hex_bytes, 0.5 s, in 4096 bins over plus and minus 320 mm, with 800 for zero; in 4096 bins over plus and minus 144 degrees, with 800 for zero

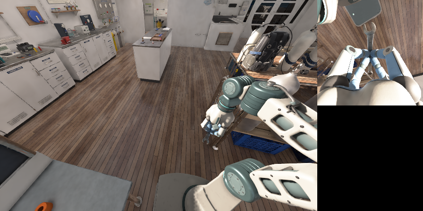R 268 469 297, 0 100 0, -14 0 99, 9, tips 0 -15 155, 14 0 155, 0 13 155, -14 0 155. Base. Head 9 45. Camera 733, 0 71 71, 100 0 0

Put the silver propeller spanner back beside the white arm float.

800800800800800800FFF800800800800800800800800800800800800BF18838D9800800
